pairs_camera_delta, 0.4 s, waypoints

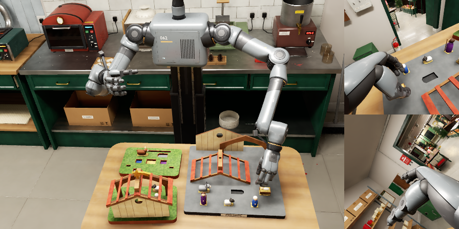R -163 -137 1273, 93 -1 -37, -32 49 -81, 96, tips 17 -13 122, 29 106 123, 6 107 125, -18 107 121. L 378 273 1481, -23 74 63, 12 -62 78, 44, tips 17 -17 124, 26 -77 124, 6 -77 125, -13 -40 67. Base. Camera 1251, -7 -79 -60

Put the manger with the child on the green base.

R: position x=+0 y=+0 z=+0 | L: position x=+33 y=+36 z=+8 rotation rx=-0.6 ry=+0.0 rz=-0.2 grip=+1 thumb thumb_x=+0 thumb_y=+0 thumb_z=+0 index index_x=+0 index_y=+0 index_z=+0 middle middle_x=+0 middle_y=+0 middle_z=+0 ring ring_x=+0 ring_y=+0 ring_z=+0 | base forward=+0 left=+0 turn_left=+0.0
